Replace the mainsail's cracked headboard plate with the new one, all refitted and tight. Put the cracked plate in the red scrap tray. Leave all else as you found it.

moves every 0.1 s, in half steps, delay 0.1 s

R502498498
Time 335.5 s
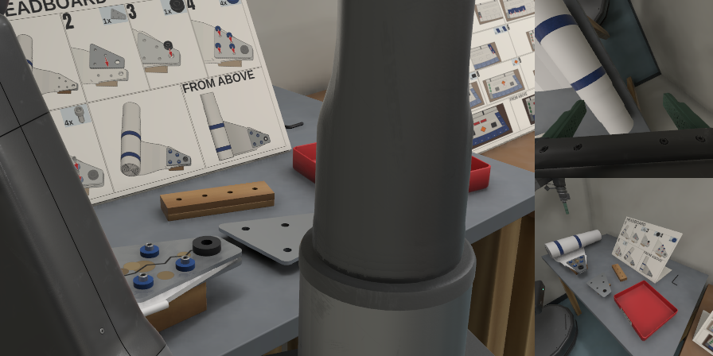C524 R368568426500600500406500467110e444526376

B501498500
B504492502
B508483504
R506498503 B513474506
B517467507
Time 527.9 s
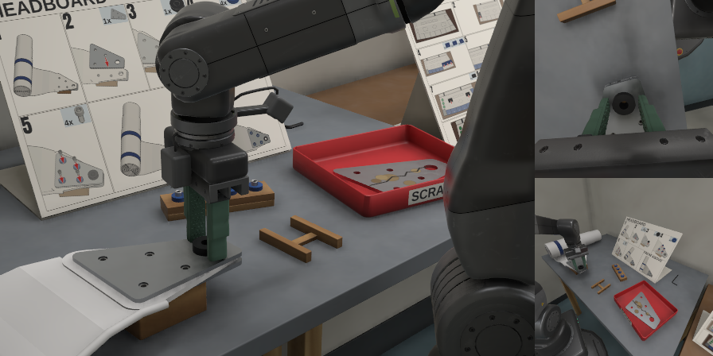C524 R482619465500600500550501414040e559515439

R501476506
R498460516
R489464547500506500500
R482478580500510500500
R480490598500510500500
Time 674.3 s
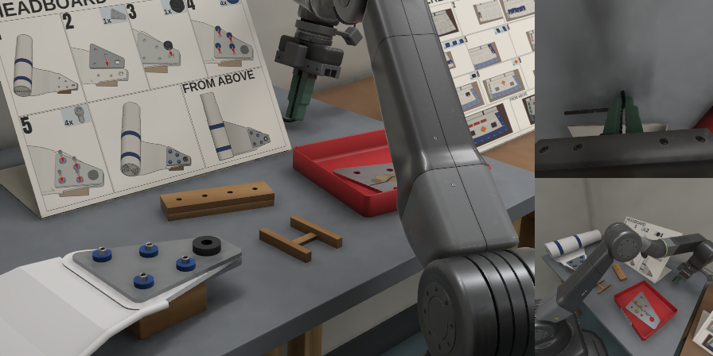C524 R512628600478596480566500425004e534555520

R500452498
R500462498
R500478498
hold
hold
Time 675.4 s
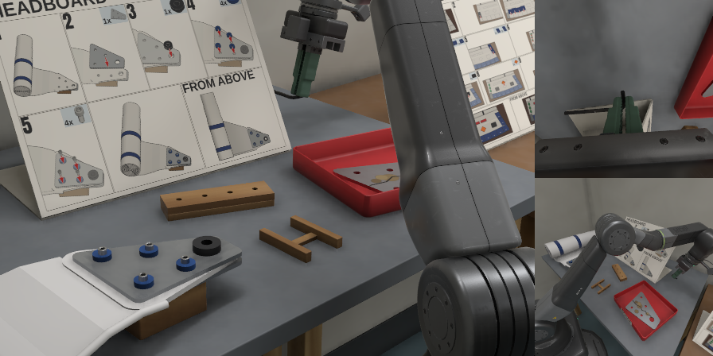C524 R514617591479595477553492416004e535548514

R520466388462564486500
R520466392459566490500
R519468398458568498500
R512468403457570504500
R499466409456572512500
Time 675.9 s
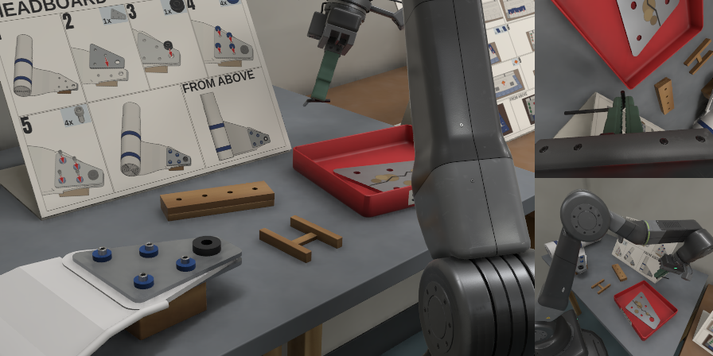C524 R519609563467586460495456410004e542533498

R482466417457576518500
R462468424460578527500
R445470430463578533500
R431472435471576536500
R422476440476574539500
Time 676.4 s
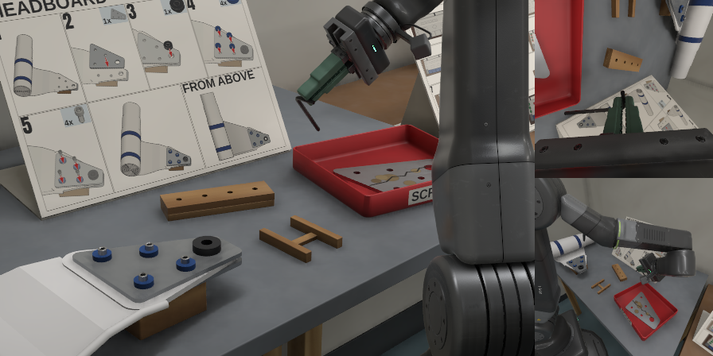C524 R510601542424559471458423452004e552523478

R420478440484572540500
R422482440490570541500
R422484436498568542500
R429490433502566541500
R446506440503556533500
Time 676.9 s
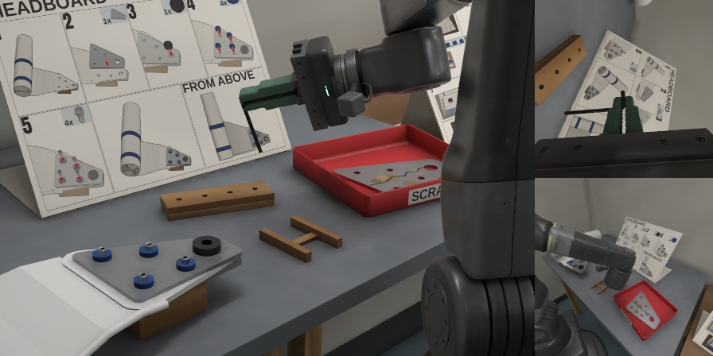C524 R489596525406524524472405486004e555516448

R462524454505542523500
R479532477505524511500
R495534495
R500520502
hold
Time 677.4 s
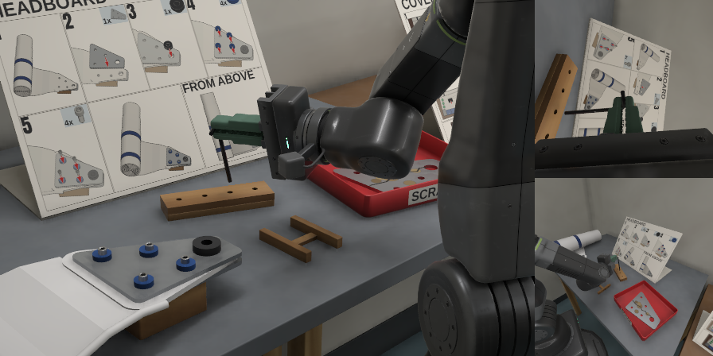C524 R482603516413511548482402490004e555515444

R500500500
hold
R500500500
hold
R500500500
R500500502
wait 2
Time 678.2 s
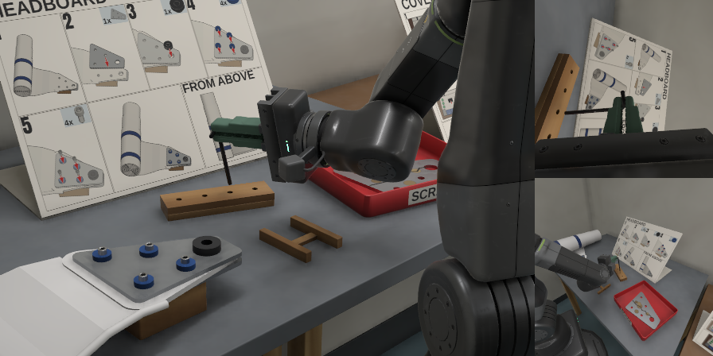C524 R482603517413510548482402489004e554516446

hold
R500510498
R500520498
R502520500
R502514500
R502512500
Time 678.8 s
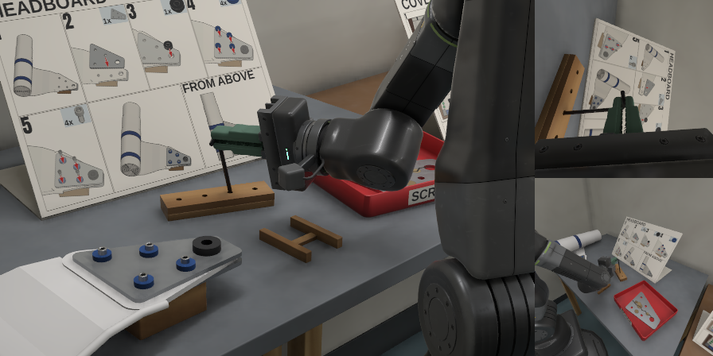C524 R482606517413510548482402489004e553516451

R500512500
R500508500
hold
hold
R500500498500500500528
hold
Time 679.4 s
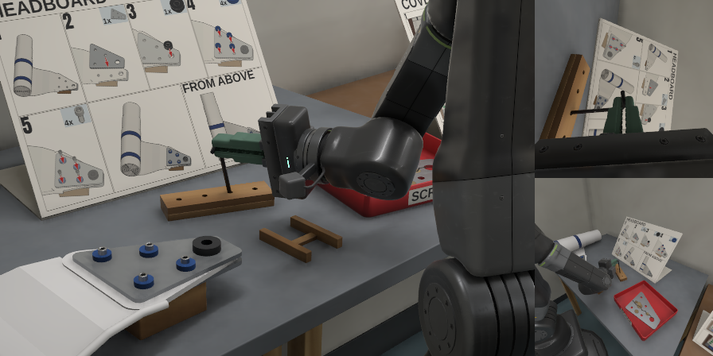C524 R483609517413510548482402489004e552517455

hold
hold
hold
hold
R502498498
R518496488498496498500
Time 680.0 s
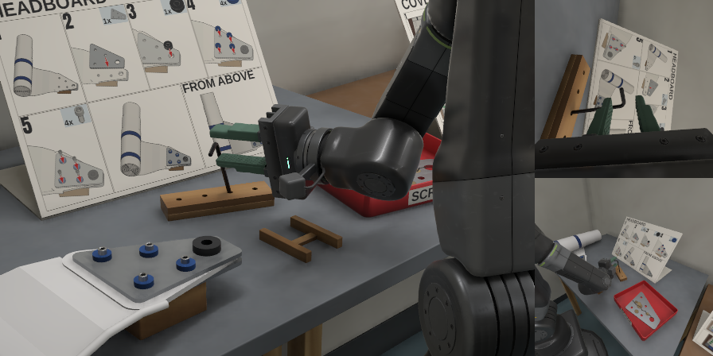C524 R483609517413510548482402489032e552517455

R532492476495488495500
R522486475490468484500
R503482478486448474500
R492480485487436464500
R488480486488428458500
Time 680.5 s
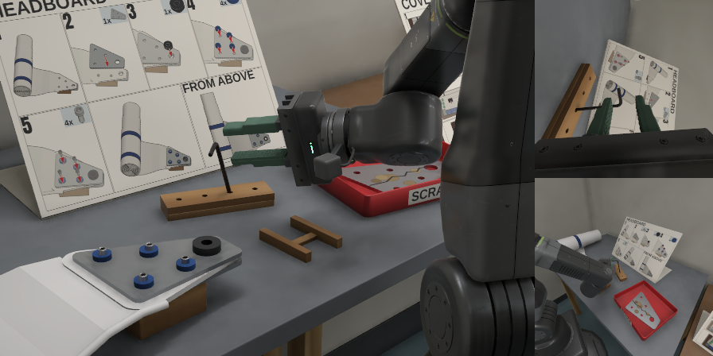C524 R487606512406523526474404491032e555515444

R490482486492424454500
R492484487498422457500
R494488489504418460500
R495492491509416465500
R495496491512416469500
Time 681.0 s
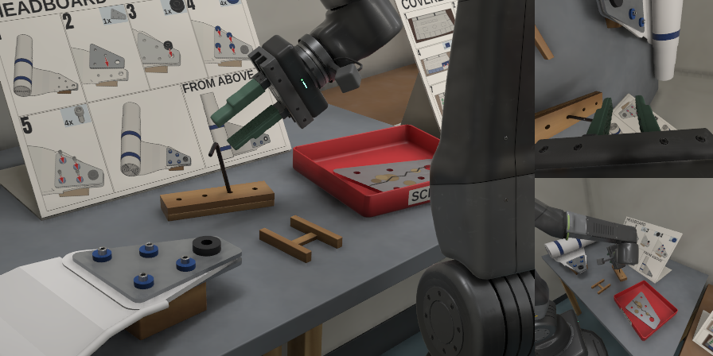C524 R485601508427558463453419467032e550516454

R497498493516416474500
R499500496517416478500
R500500500519416482500
R500502502520414485500
R497502504522414489500
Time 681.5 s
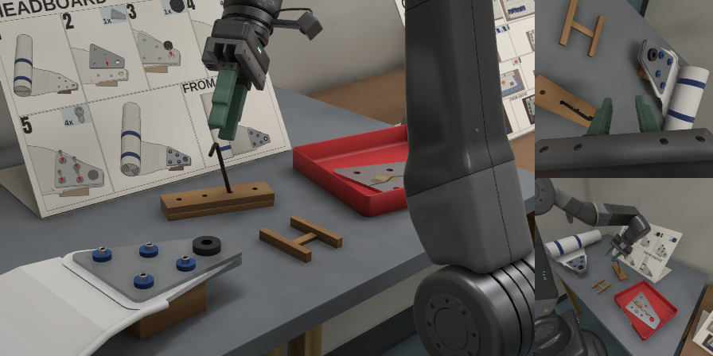C524 R485601507485577438479437425032e535521467

R497504508523416493500
R497504510525416497500
R494506511524416501500
R492506513521416505500
R490504515521414507500
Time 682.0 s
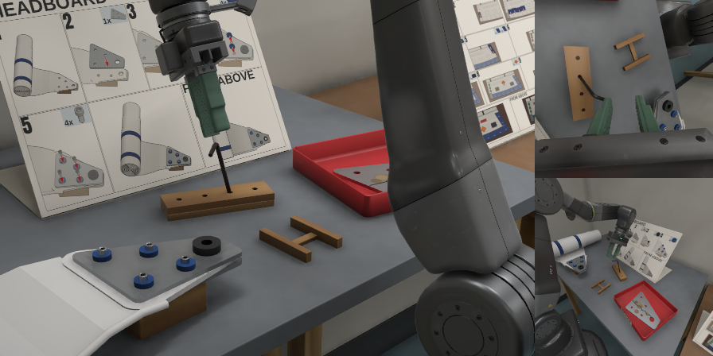C524 R483602510530589465542454421032e524523464

R486504514521414511500
R486506512518422513500
R488508512514432514500
R493512509508450511500
R499518506505470507500
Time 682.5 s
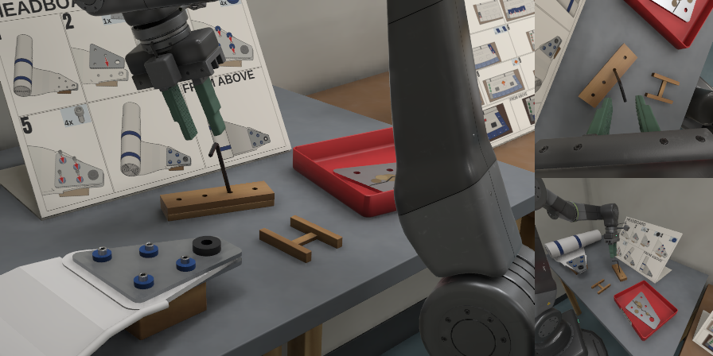C524 R479604514532595506590472466032e528520455

R504516503503486505500
R504508501
R502500500500500500500
hold
hold
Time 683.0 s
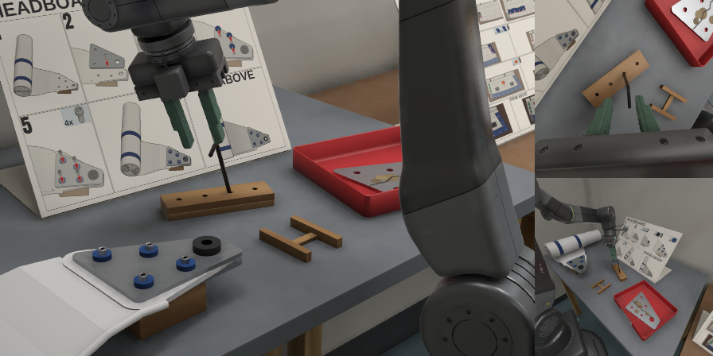C524 R479607515528595513595475479032e530519454

R506504499503500505500
R514510498506500511500
R518514499506500513500
R514516500503500508500
R508514501
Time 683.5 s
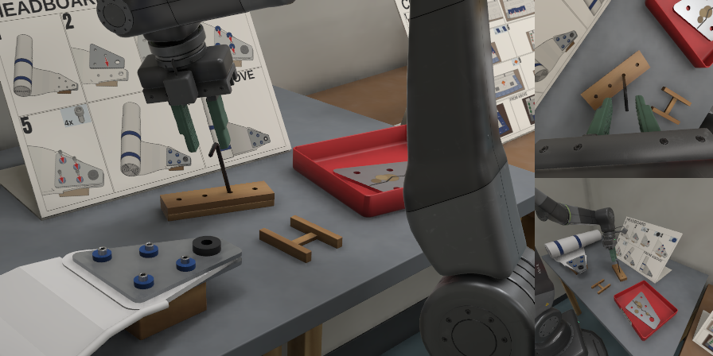C524 R481609515522596516596482478032e534518452

R504506501
hold
hold
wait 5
R502500500502500502468
hold
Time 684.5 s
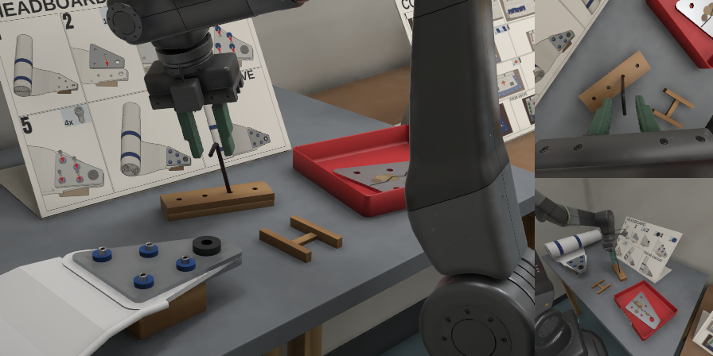C524 R482611515521597516596483478032e535518452

R502498498500500500500
hold
hold
hold
R502496500
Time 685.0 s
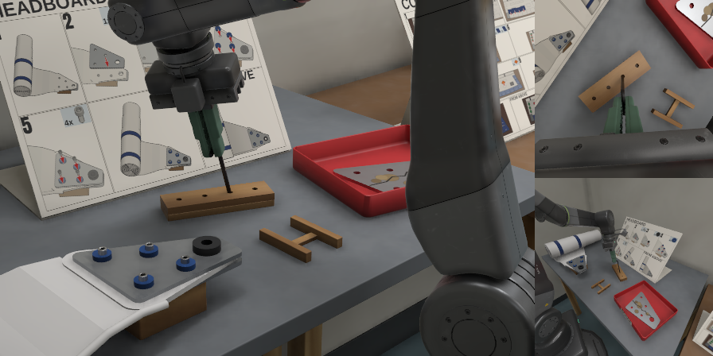C524 R482611515520597516596483478004e535518451

R498482498
R499464496497500504500
R506442501490500513500
R513424506483498520500
R508416489480490523500
